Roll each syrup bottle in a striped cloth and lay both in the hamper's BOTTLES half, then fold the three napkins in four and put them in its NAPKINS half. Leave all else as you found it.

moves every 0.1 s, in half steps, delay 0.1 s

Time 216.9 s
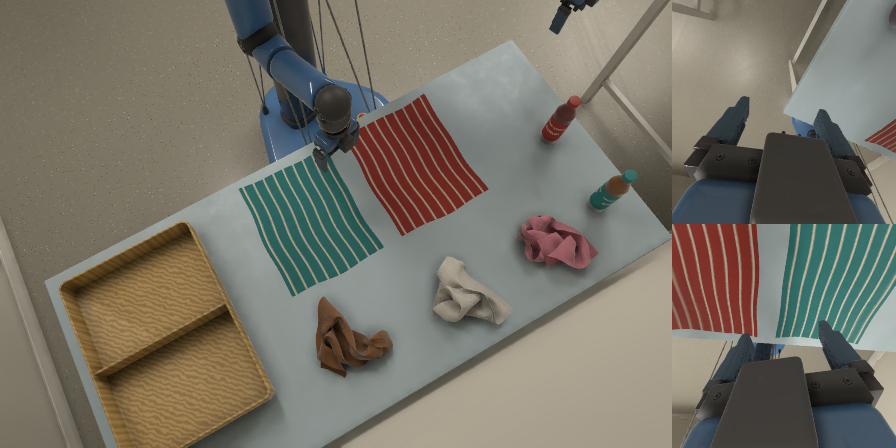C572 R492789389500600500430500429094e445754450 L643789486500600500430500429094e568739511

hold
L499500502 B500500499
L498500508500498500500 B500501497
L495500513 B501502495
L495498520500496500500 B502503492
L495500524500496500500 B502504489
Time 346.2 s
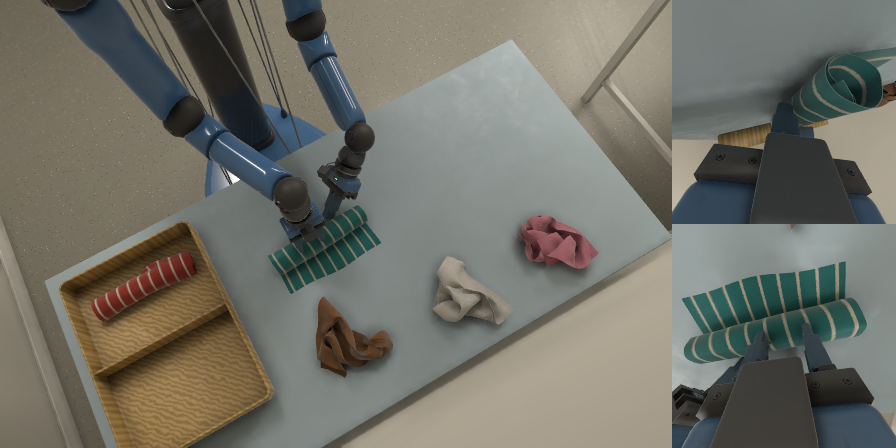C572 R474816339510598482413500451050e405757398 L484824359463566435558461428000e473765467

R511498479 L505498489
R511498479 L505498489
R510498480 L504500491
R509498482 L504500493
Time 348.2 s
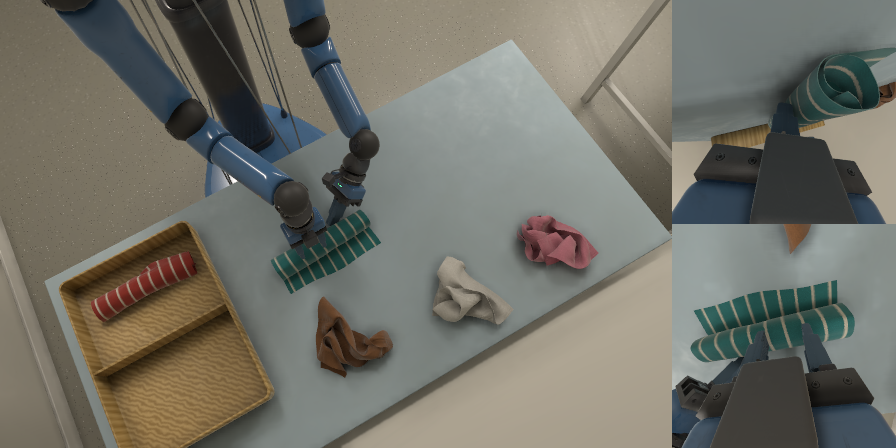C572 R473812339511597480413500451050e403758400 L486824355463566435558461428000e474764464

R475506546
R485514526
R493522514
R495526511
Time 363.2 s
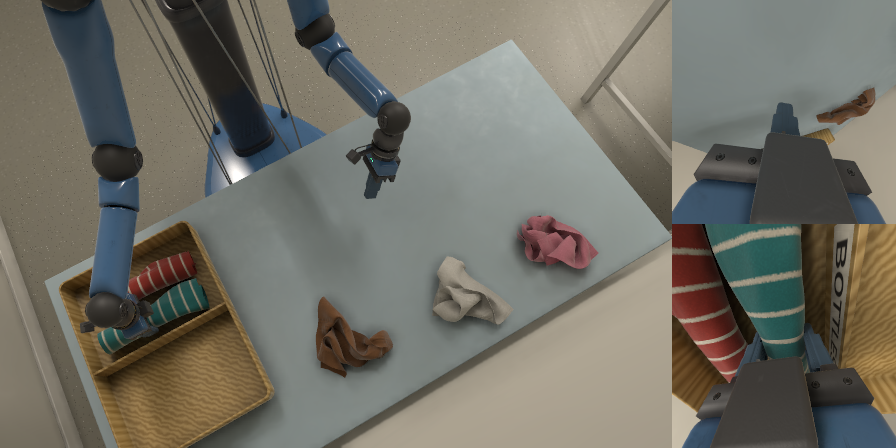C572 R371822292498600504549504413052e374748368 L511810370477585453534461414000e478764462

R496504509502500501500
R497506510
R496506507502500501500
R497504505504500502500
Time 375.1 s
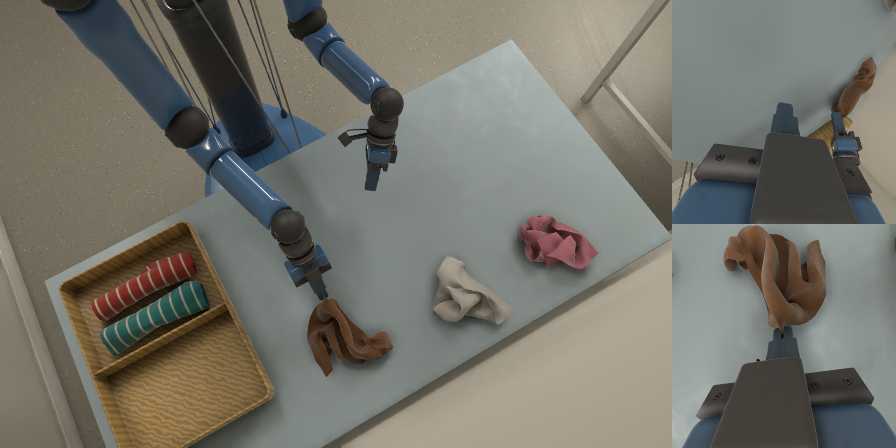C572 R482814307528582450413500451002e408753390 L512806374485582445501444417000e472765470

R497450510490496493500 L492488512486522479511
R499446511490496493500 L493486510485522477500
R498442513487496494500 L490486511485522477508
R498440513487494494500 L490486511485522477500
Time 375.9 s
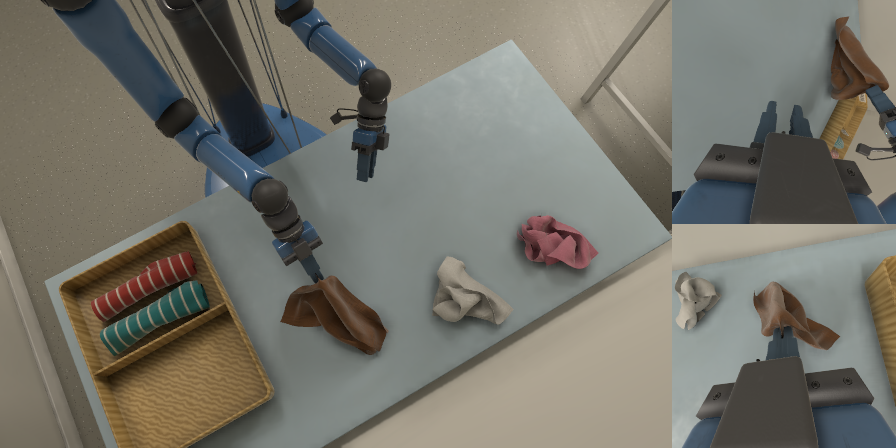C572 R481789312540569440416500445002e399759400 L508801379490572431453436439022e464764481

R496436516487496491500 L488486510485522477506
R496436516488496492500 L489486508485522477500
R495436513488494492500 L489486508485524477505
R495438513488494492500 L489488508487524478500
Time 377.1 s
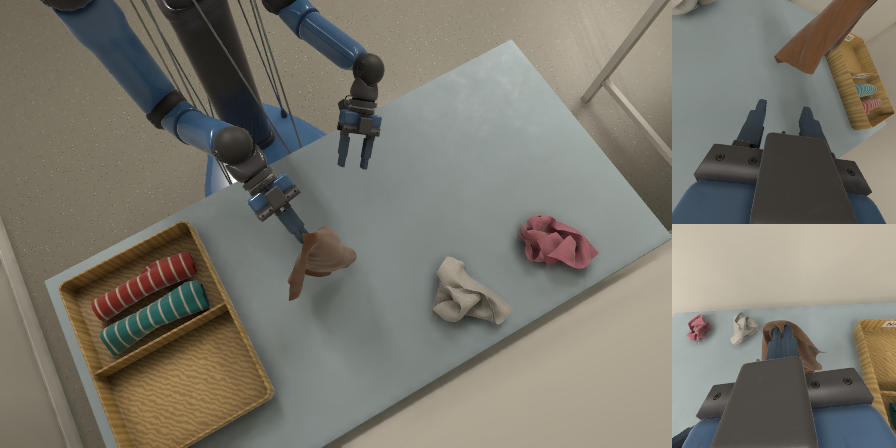C572 R477746322558543431424500435002e392762407 L500792382482553417407464498048e456763489

R494432517491494491500 L484488501485524477503
R495436515493494492500 L485490499486522479500
R495440515492496494500 L485490499488522480500
R497446514490496493500 L487490500488520480500
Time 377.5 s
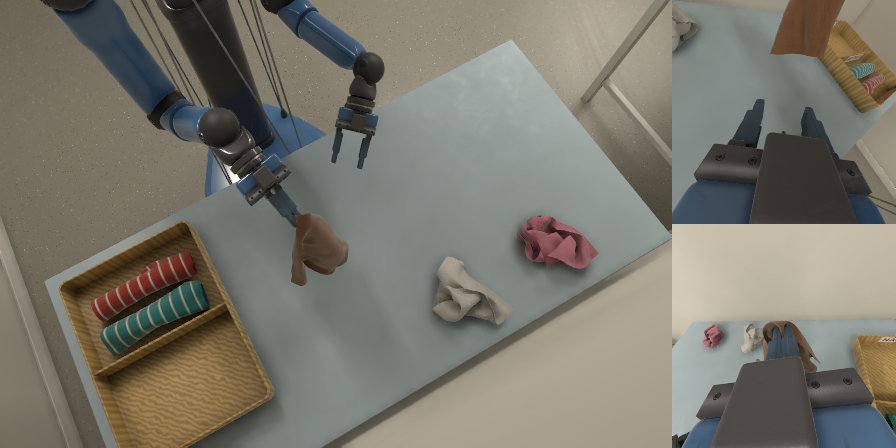C572 R476731326563535431426500433002e392762407 L496790382475547415403481518054e455762489

R496454512492496494500 L489492499488518483505
R497464510494496495500 L489494499489516486500
R496472507496498496500 L493496501491512487500
R498484504497498496500 L496498500495508493500
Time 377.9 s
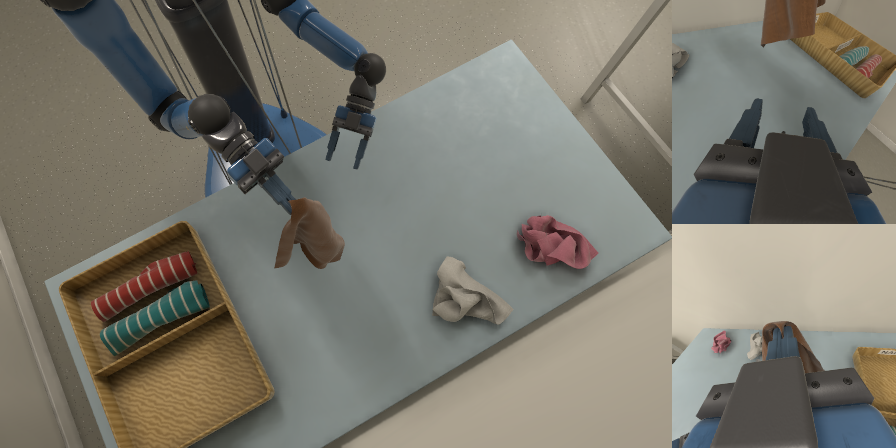C572 R475721329567528431428500430002e393762406 L494788382469543415405497532059e455763488

hold
hold
hold
hold
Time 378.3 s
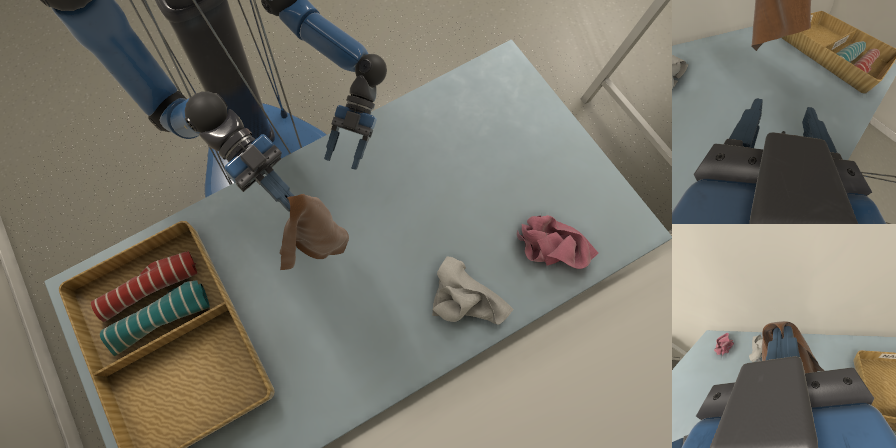C572 R475719329568526431429500430002e393762406 L493788382468542415407500536059e455763488

hold
hold
hold
hold
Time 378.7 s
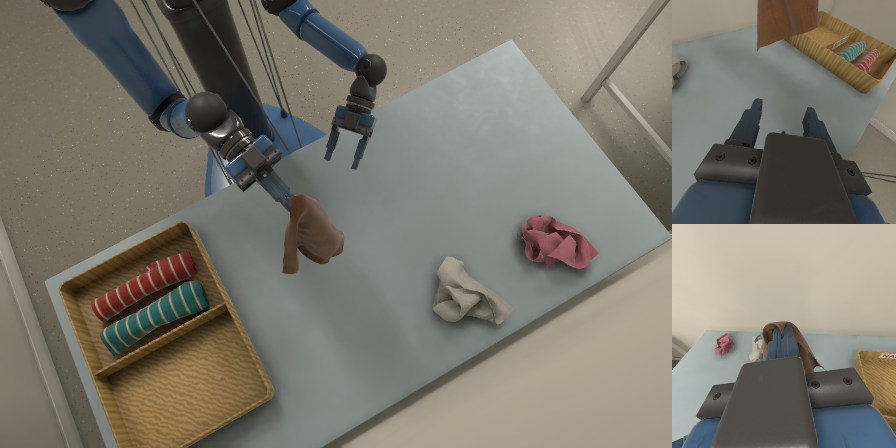C572 R475719329568526431429500430002e393762406 L493788382468542415407500536059e455763488

hold
hold
hold
hold
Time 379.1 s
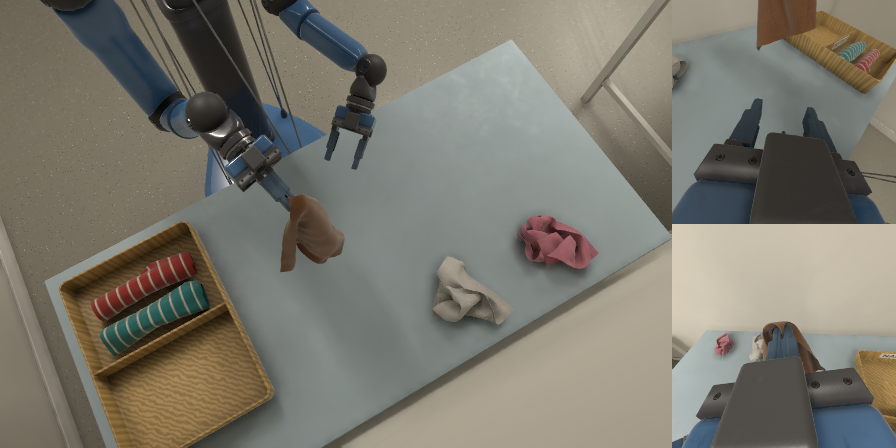C572 R475719329568526431429500430002e393762406 L493788382468542415407500536059e455763488

hold
hold
hold
hold
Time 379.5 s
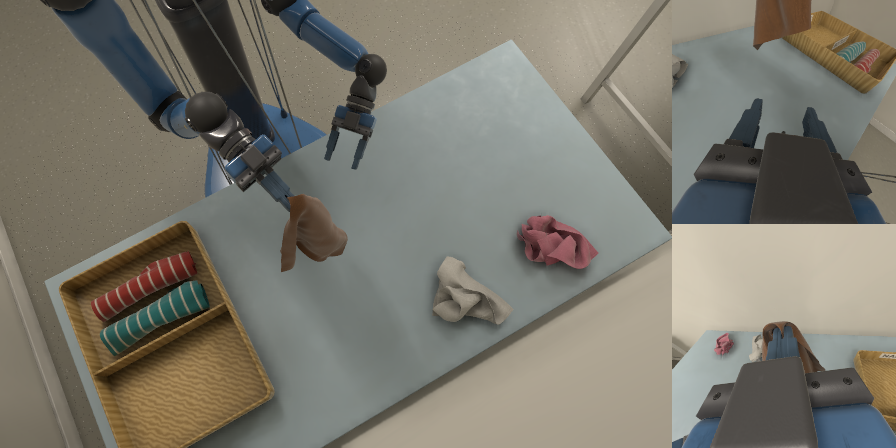C572 R475719329568526431429500430002e393762406 L493788382468542415407500536059e455763488

hold
hold
hold
hold
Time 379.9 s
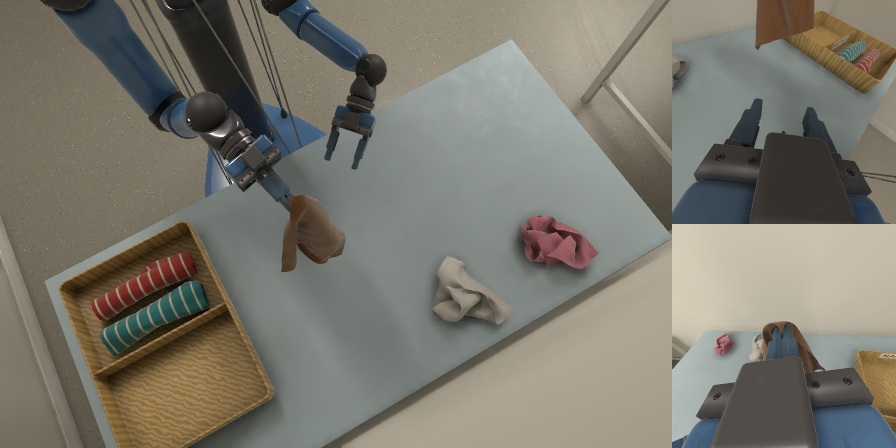C572 R475719329568526431429500430002e393762406 L493788382468542415407500536059e455763488

hold
hold
hold
hold
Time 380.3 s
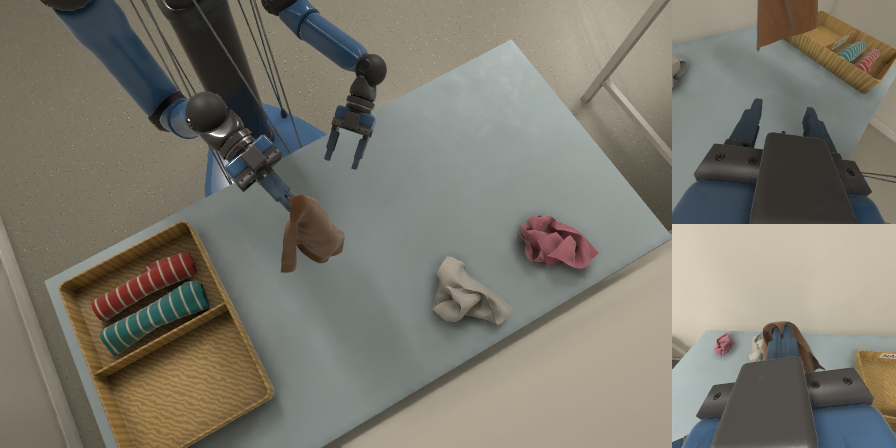C572 R475719329568526431429500430002e393762406 L493788382468542415407500536059e455763488

hold
hold
hold
hold
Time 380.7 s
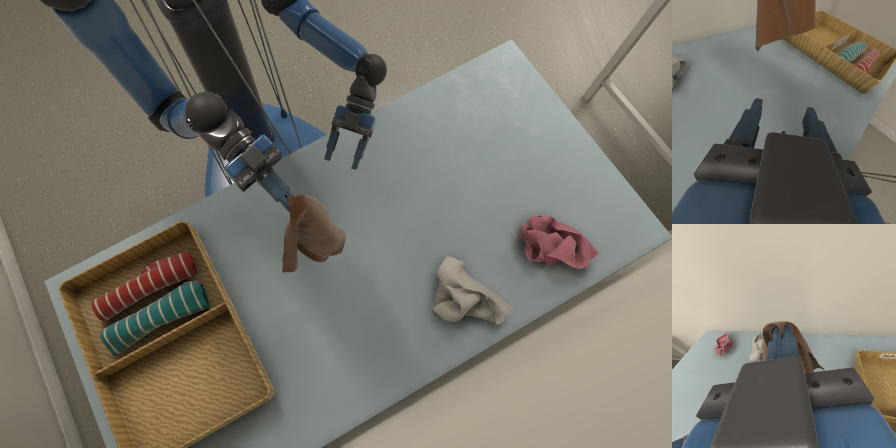C572 R475719329568526431429500430002e393762406 L493788382468542415407500536059e455763488

hold
hold
hold
hold
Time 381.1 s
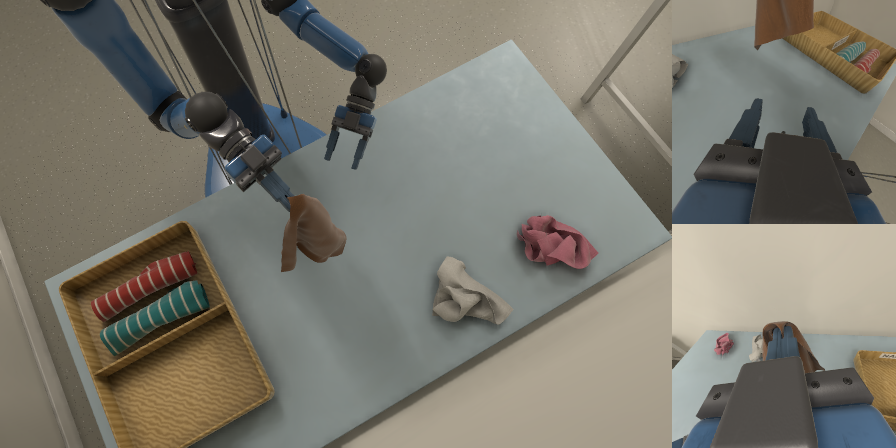C572 R475719329568526431429500430002e393762406 L493788382468542415407500536059e455763488

hold
R504500500500504500500 L498496499498498499500
R512500499500510500500 L498494495496494500500
R516500499500512500500 L496490491495492502500
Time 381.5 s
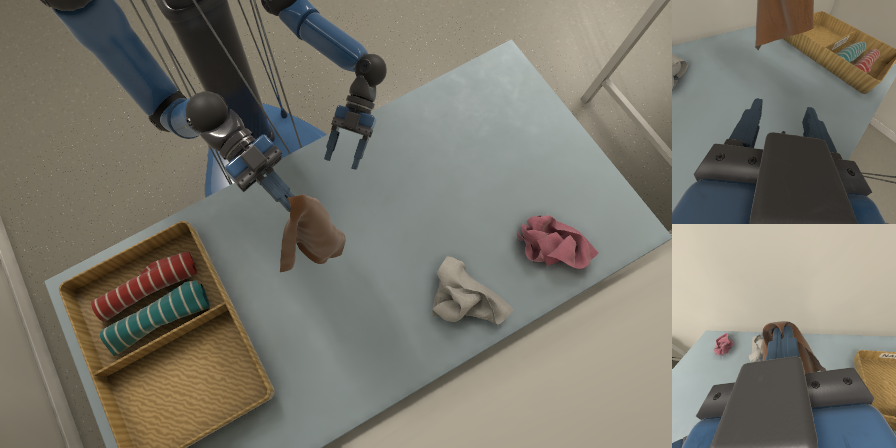C572 R476719329566526430427500432002e395762406 L493787382469541414406501535059e455763489

R520500501500512500500 L494488490493492501500
R524500501500514500500 L493488487493492501500
R527498500500516500500 L492486485493490501500
R528498498500518500500 L491484482491490500500
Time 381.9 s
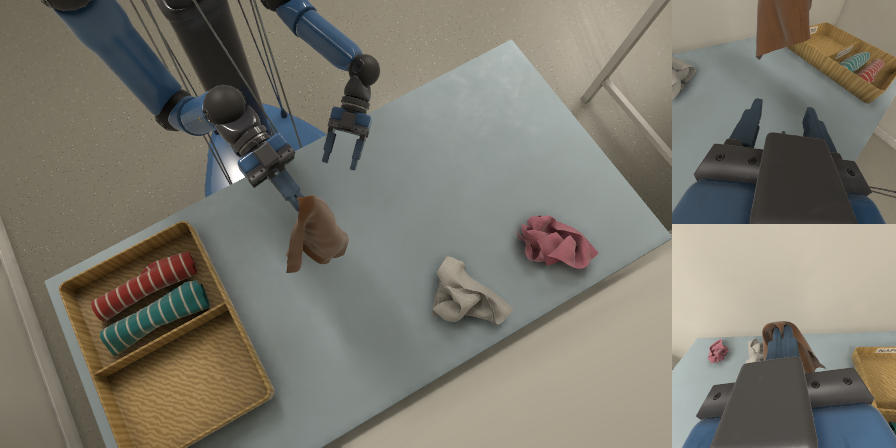C572 R481719329558526423420500439002e400760406 L492785379474537411404502528059e454762492

R530500499500518500500 L491484482490490502500
R530500502500516500500 L491484482490488502500
R530500502500516500500 L490484484490488502500
R528498503500518500500 L490484484493490501500
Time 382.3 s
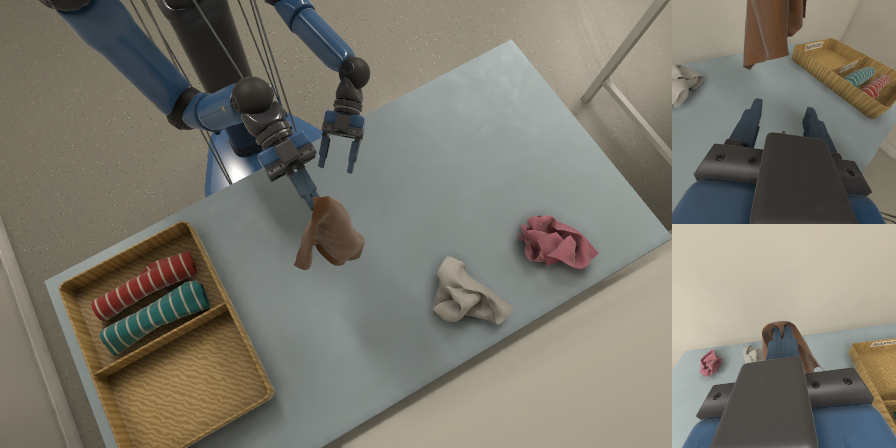C572 R486719329549526417414500449002e406758405 L490782375481531407402502521059e455761495

R525498504500516500500 L489482481493490501496
R524500505500516500500 L489480477490490502500
R524500505500516500500 L489480472490490502492
R523500507500516500500 L490480466493490501500
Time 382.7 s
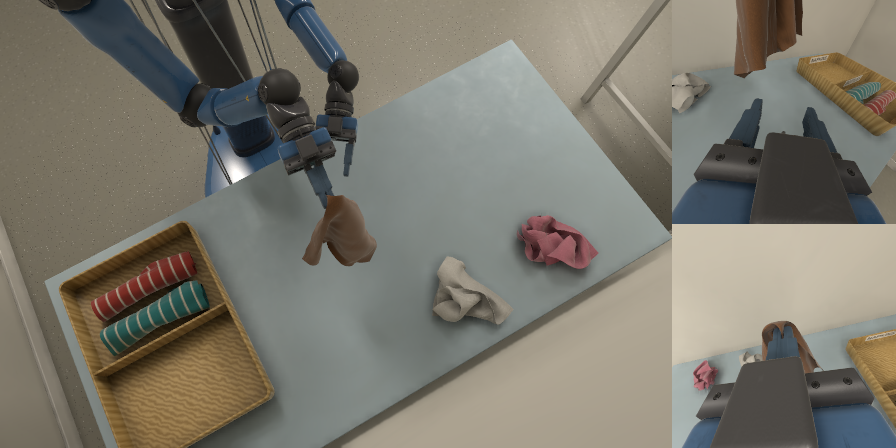C572 R492719330538526411408500461002e413755406 L488778371488525404401502513059e457761498

R525500508500518500500 L489478463493490501496
R525498508500518500500 L488476461490490502500
R527498509500516500500 L487476460490490502496
R525500508500516500500 L488476461493490501500
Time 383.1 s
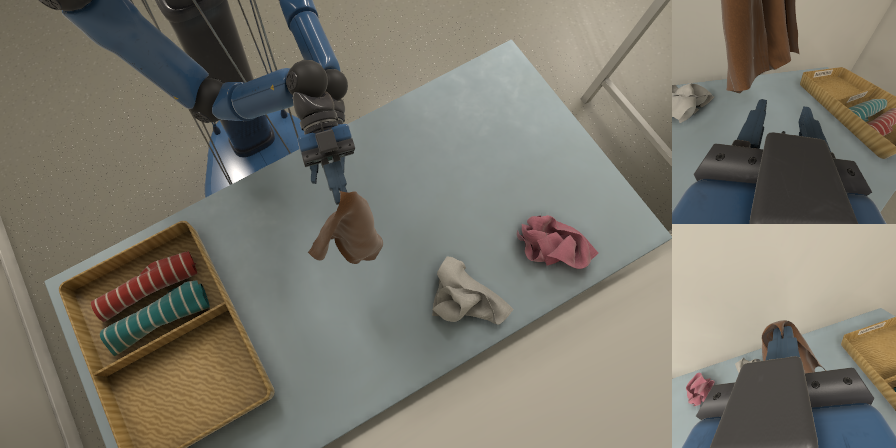C572 R498719332525526407403500475002e423750406 L485773362496518402400502504044e463762495

R523500507500516500500 L488478462493490501496
R520500505500516500500 L488478465492490503500
R517500506500514500500 L491482469493492501496
R513498506500512500500 L495486475493492501500
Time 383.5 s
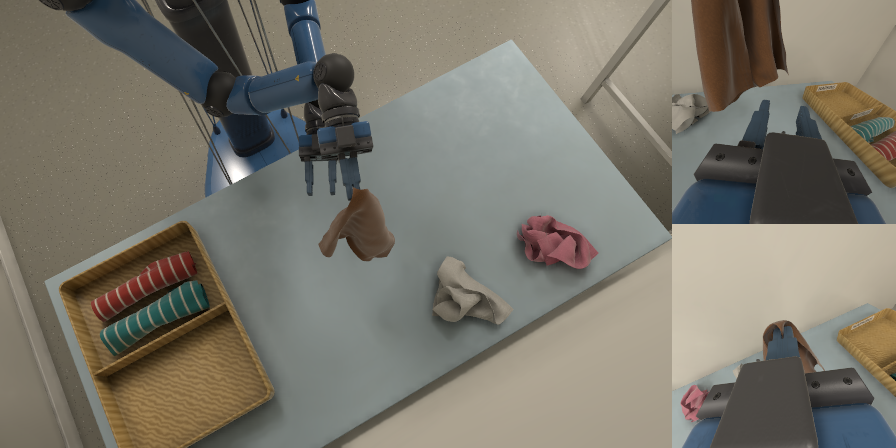C572 R503719333514525404401500485002e429746407 L483769354503513401400501497040e466763491

R509498504500510500500 L496488482495494502500
R505498503 L496492491
R501500503
hold
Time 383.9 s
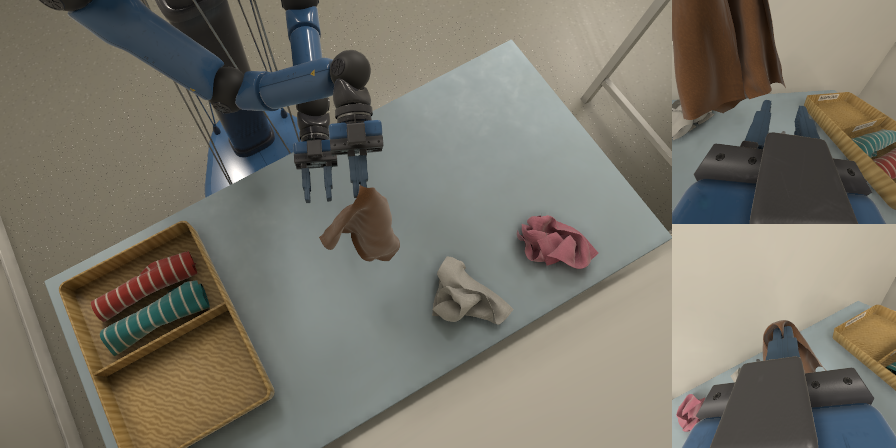C572 R505719334507525404400500492002e433743407 L482766350507509401400500493036e468764488

hold
hold
hold
hold
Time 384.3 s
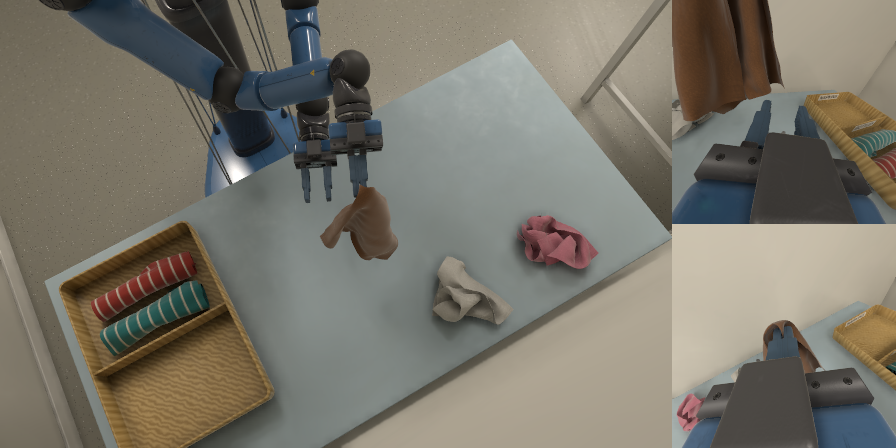C572 R505719334508525404400500492002e433743407 L482766350507509401400500493036e468764488

hold
hold
hold
hold
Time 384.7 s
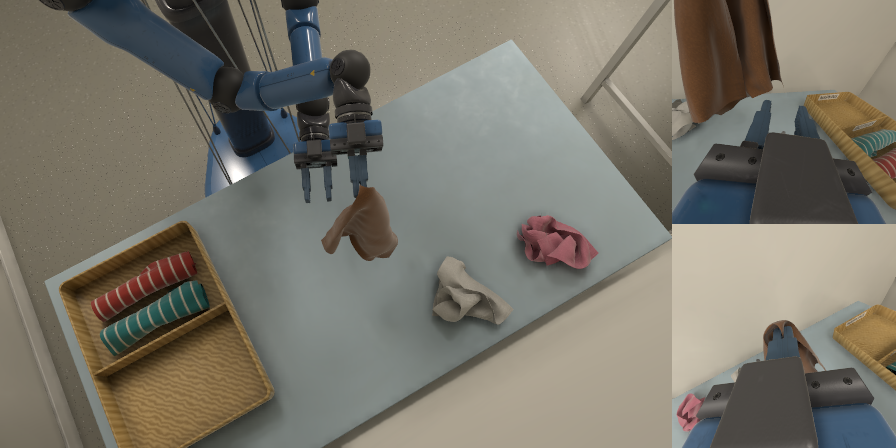C572 R505719334508525404400500492002e433743407 L482766350507509401400500493036e468764488

hold
hold
hold
hold
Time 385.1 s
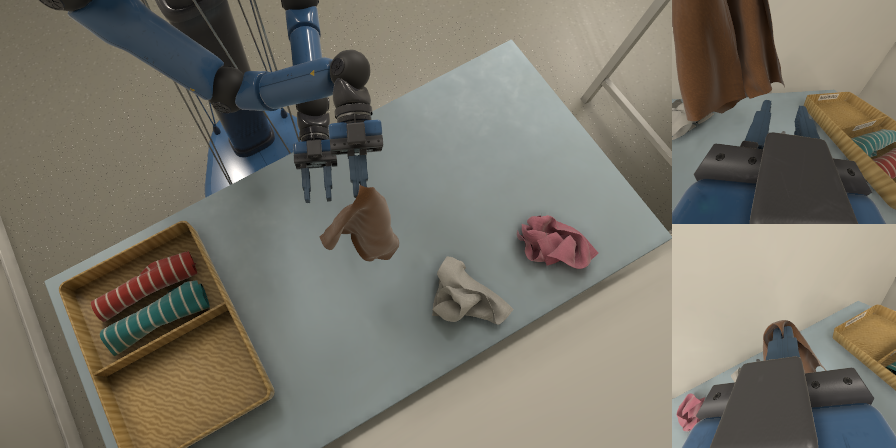C572 R505719334508525404400500492002e433743407 L482766350507509401400500493036e468764488

hold
hold
hold
hold
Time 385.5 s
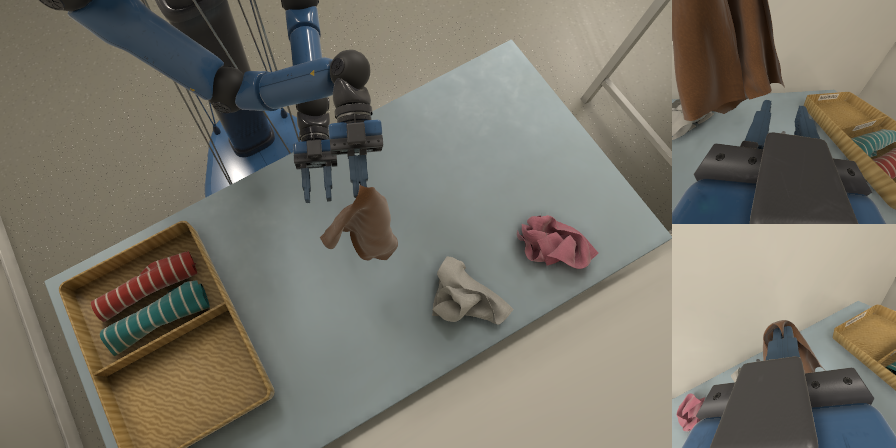C572 R505719334508525404400500492002e433743407 L482766350507509401400500493036e468764488

hold
hold
hold
hold
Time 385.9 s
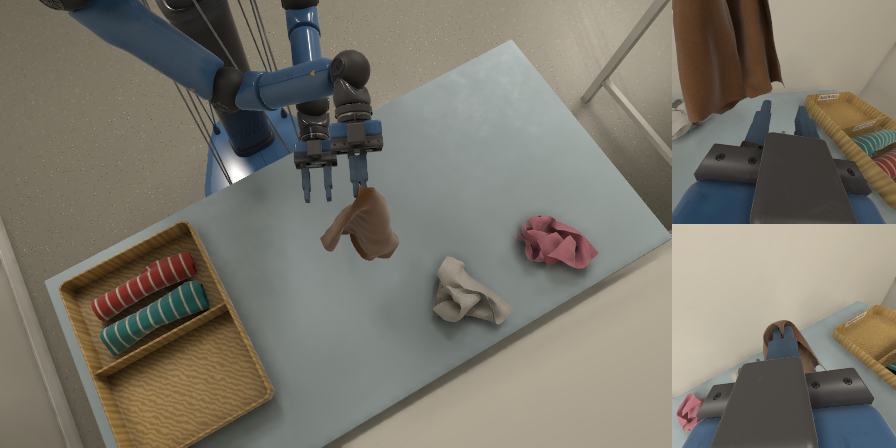C572 R505719334508525404400500492002e433743407 L482766350507509401400500493036e468764488

hold
L500500496497494505497
L498498490496488512496
L496498487495486513500
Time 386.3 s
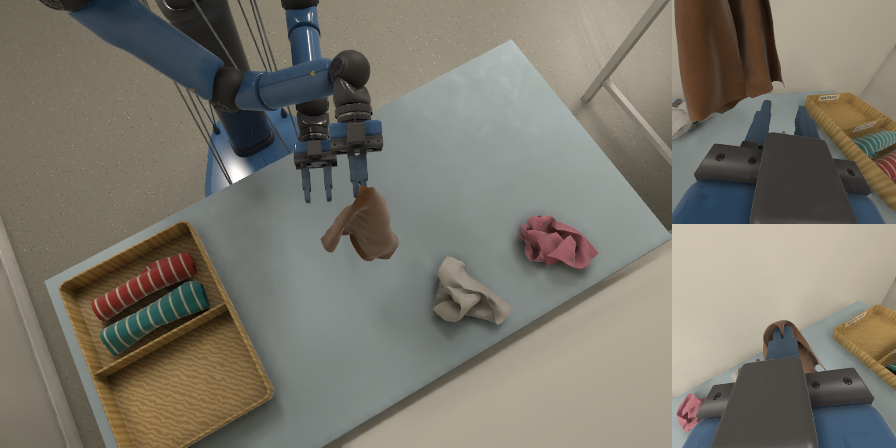C572 R505719334508525404400500492002e433743407 L482766349510508401401497490036e468764487

L498496486495486515500
L498496486495486515500
L497496483495484518500
L496496476493480523500
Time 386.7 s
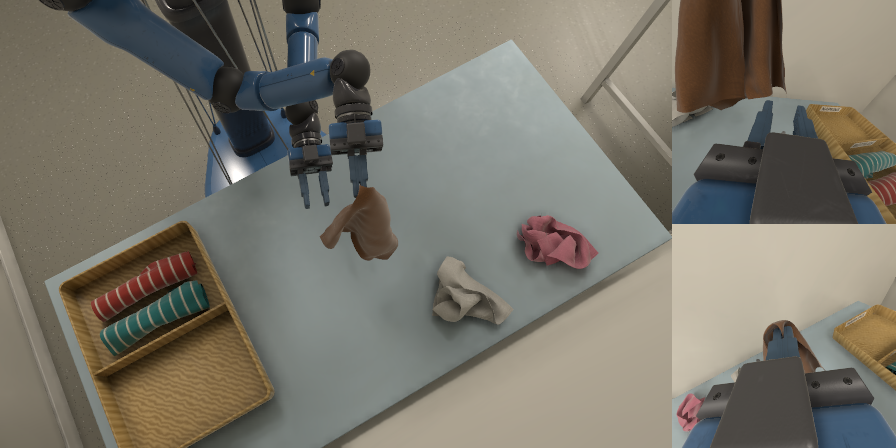C572 R505719334508525404400500492002e433743407 L481766347518506402403488481032e469764484

L498496472492478525496
L498496472492478525500
L498496472493480523495
L500496473492482521500
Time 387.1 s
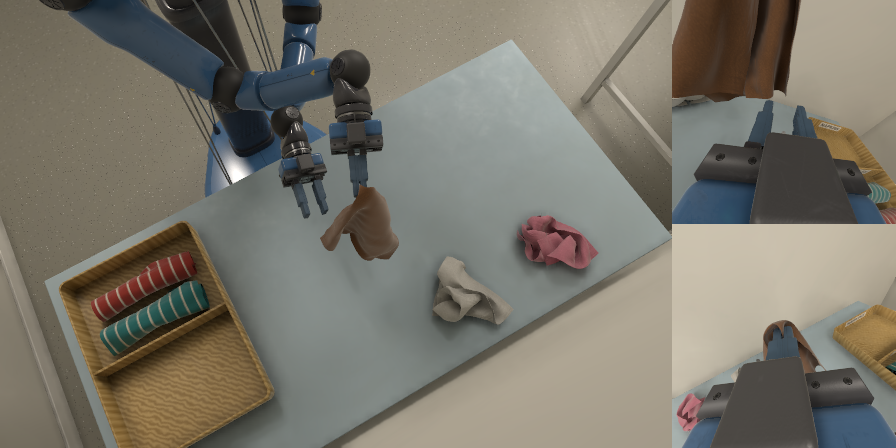C572 R505719334508525404400500492002e433743407 L481765340534505406412467466027e469765474

L505496473495486515500
L509498473
L512502472
L513502471
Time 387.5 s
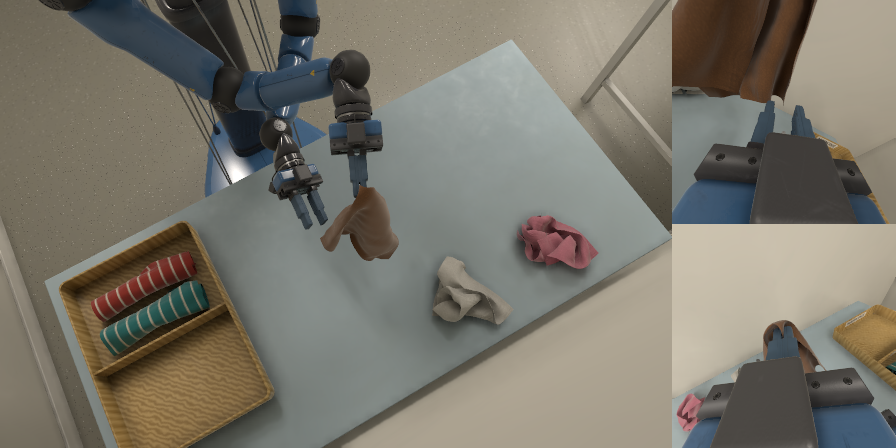C572 R505719334508525404400500492002e433743407 L482765334541506409418459460027e468765466

L514502469
L514502471
L510500476
L509502482
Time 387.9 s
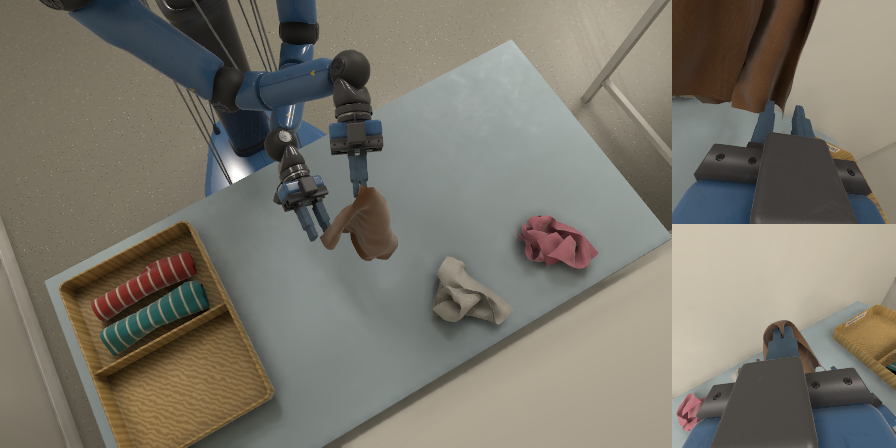C572 R505719334508525404400500492002e433743407 L485765328541506409418459461027e468764460

L506500487
L503500495
hold
hold
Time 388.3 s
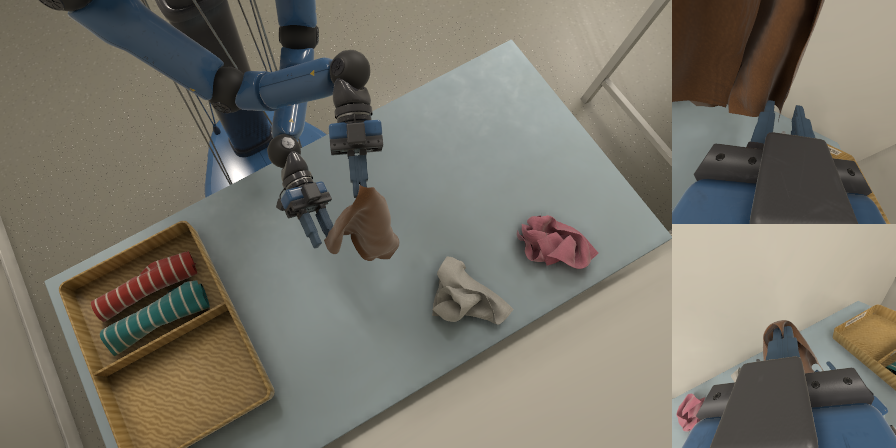C572 R505719334508525404400500492002e433743407 L486765325541506409418459461027e468763458

hold
hold
hold
L500500500500500500491
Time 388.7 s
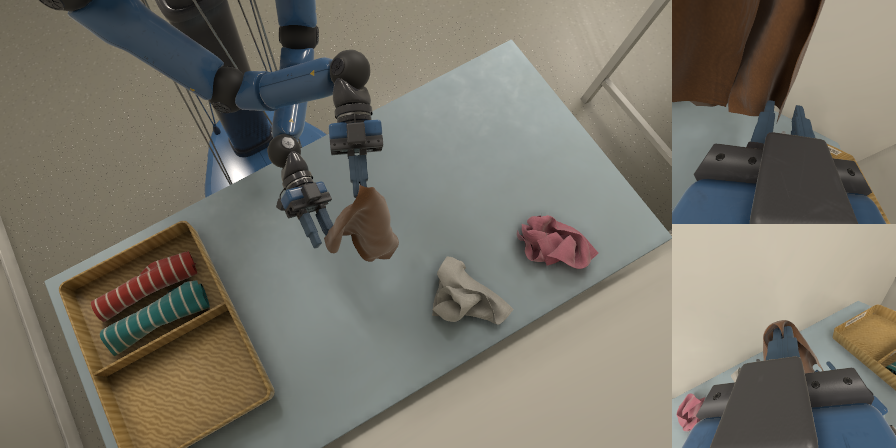C572 R505719334508525404400500492002e433743407 L486765325541506409418459461027e468763458

L502500501500500500482
L503498499
L503498499500500500473
hold
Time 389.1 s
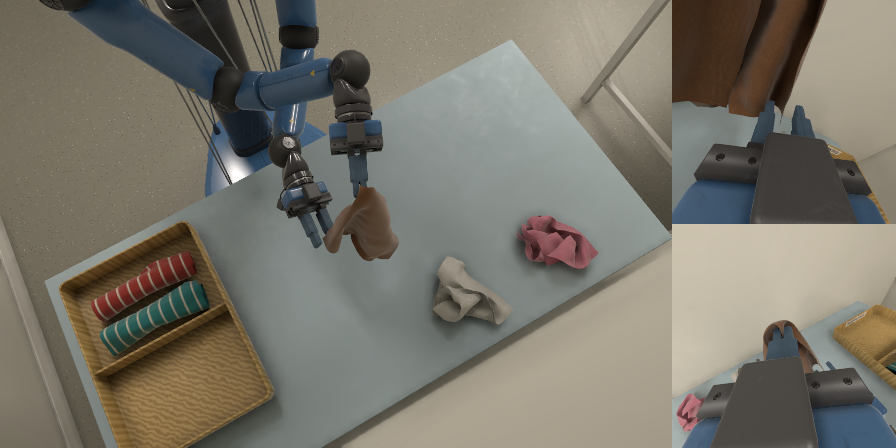C572 R505719334508525404400500492002e433743407 L487765325541506409418459461017e468763458

L502500501
hold
hold
hold
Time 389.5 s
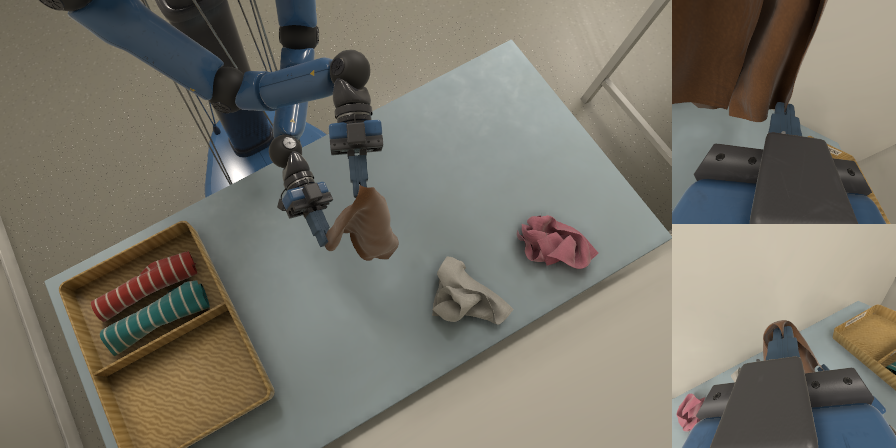C572 R505719334508525404400500492002e433743407 L487765325541506409418459461001e468763458

hold
hold
R496500498504502493500 L497500514504502493500
R493502496507504486500 L493500528509504487500
R488504496507504481500 L488500541513506482500
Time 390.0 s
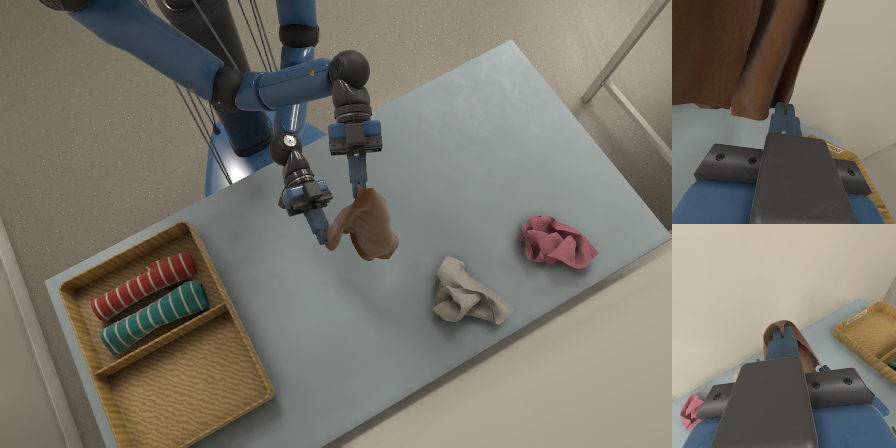C572 R504719333508528404400505494002e433743407 L486766328540507409415464461001e468764462

R485504495508506479500 L486500551515508479500
R481506493509506478500 L486500554516508477500
R481506493510506476500 L490500551517508475500
R479510492510506476500 L494502546517508475500
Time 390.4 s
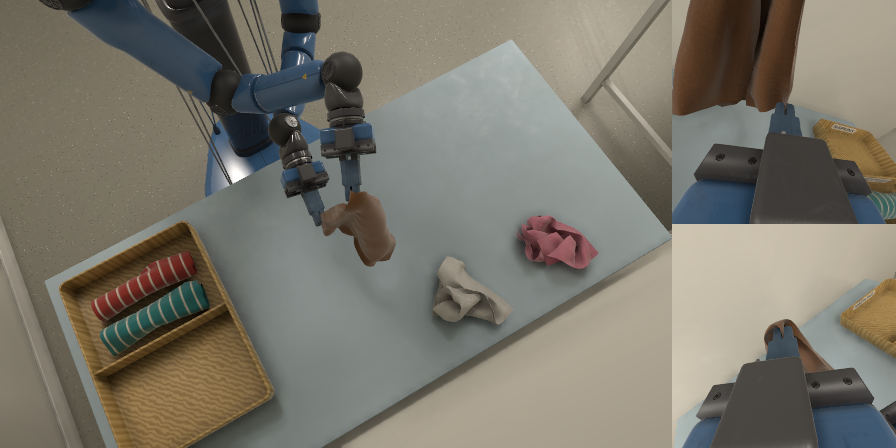C572 R501721332509532406402520498002e431744406 L484766338536511408409481462001e469765470

R475514492510506476500 L500502545517508475500
R472518493510506476500 L507502544517508475500
R471520492510506476500 L509502545518508473500
R468520493510506476500 L509500545518508473500
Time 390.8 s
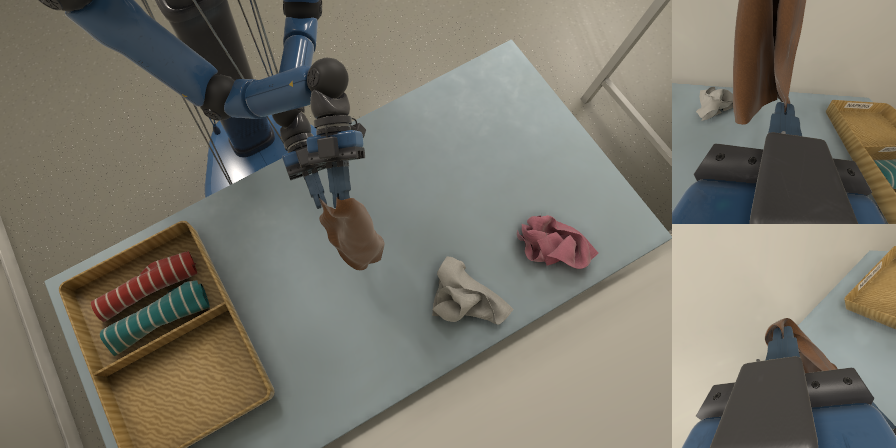C572 R495725330511538408408540505002e426748405 L485766349533518407406507468001e470764483

R465522494511506474500 L512500542518508473500
R467524495511506474500 L513502536518508473500
R469524495511506474500 L513502531518508473500
R469524495511506474500 L515498528518508473500
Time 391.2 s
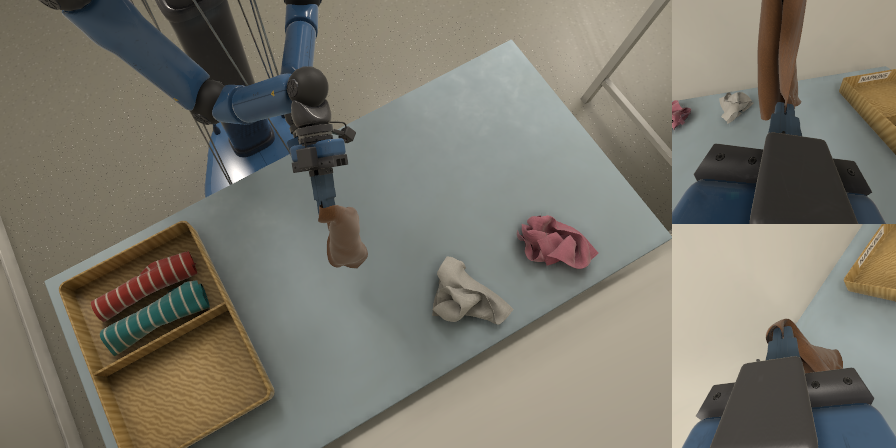C572 R489729329515542411417554512002e421751404 L487767357531524408407527475001e470764489

R469524500511506474500 L515496523519508471500
R468524502510506476500 L515494519519508471500
R467524503510506476500 L516492517518508473500
R468526506511508474500 L516490517520508474500
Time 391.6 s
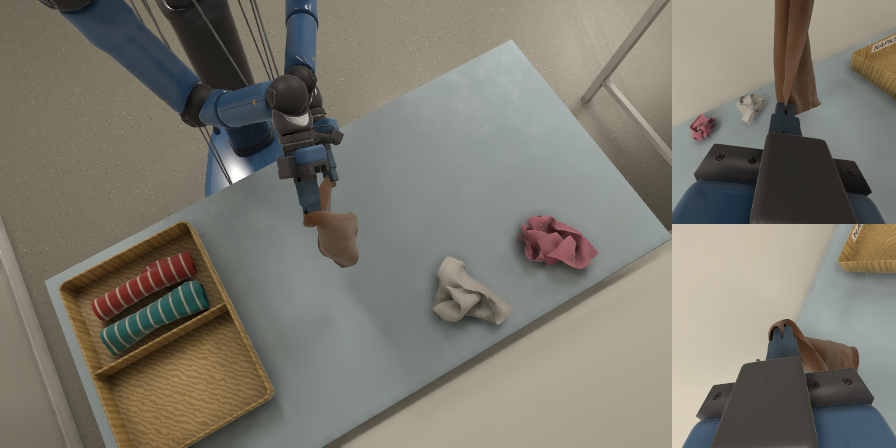C572 R482735329519546414429568521002e413755405 L490766362531530410414548487001e469763493

R468526506511508474500 L514488516521508472500
R468524506511506474500 L514486516519508471500
R470524507511506474500 L513486513518508473500
R469524509511506474500 L512488513518508473500
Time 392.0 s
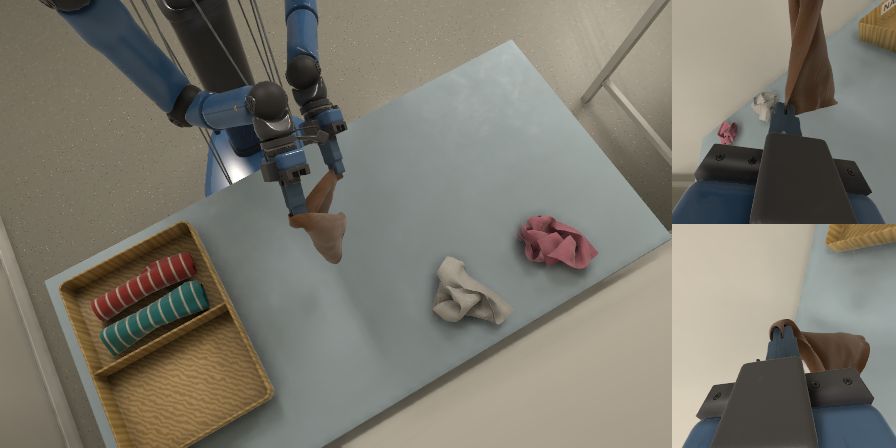C572 R474741331525550417448579531002e402760408 L494763366532538413427568502001e468763493

R470524510510506476500 L511486510518508473500
R470524512510506476500 L509486504517508475500
R470522512511506474500 L509488500519508476500
R470524514511506474500 L511488496520508474500
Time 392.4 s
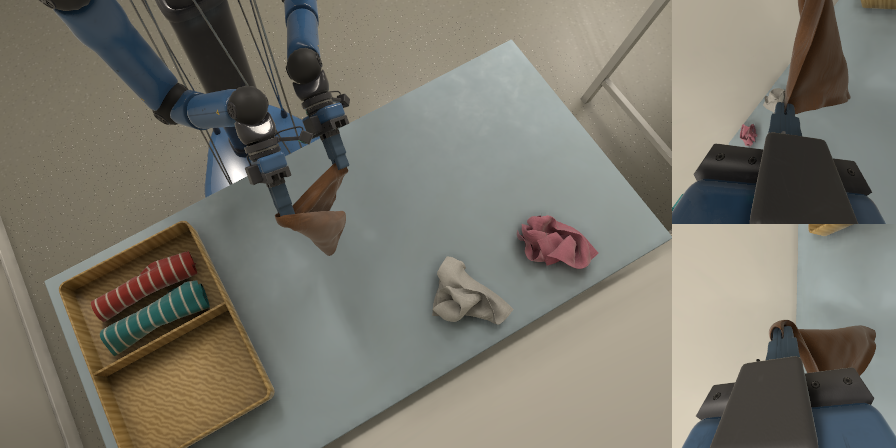C572 R467746333531551420465585540002e392763412 L496760367535543417442579517001e468764490

R470526516511506474500 L512486495518508473500
R469524518510506476500 L511484492518508473500
R469522518510506476500 L511486492518508473500
R472520515510506476500 L510486494517508475500
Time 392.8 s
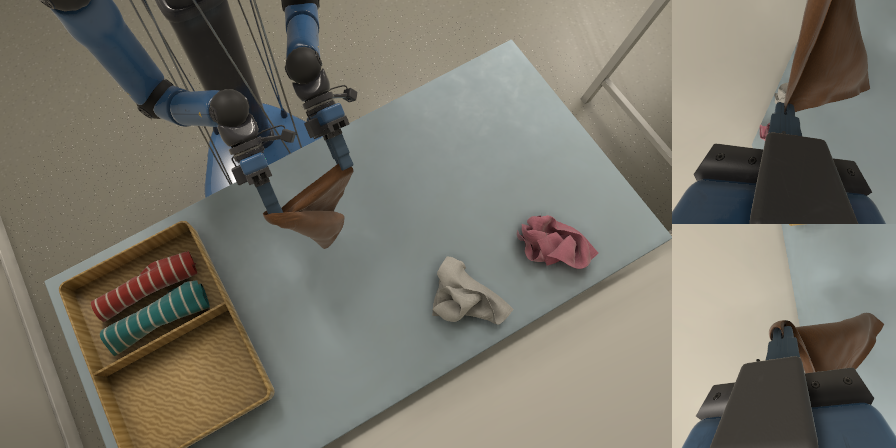C572 R461751336537551422481586547002e384764416 L498757366538547420458586530001e468764485

R477518515509504478500 L510490494515508479500
R482514513509504482500 L507492495514506480500
R487512509507504486500 L506494496513504484500
R492506503 L504496497506502492500
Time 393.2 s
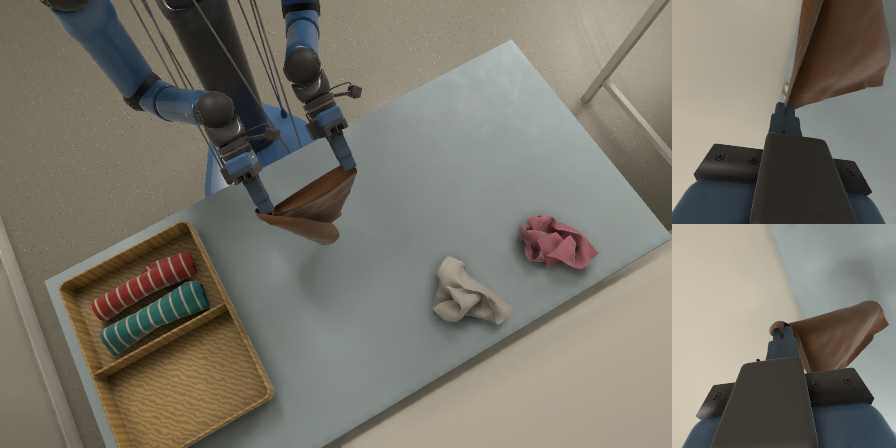C572 R456755339542550424497584554002e375765422 L500755364542549424474587542001e469765479

hold
hold
hold
hold
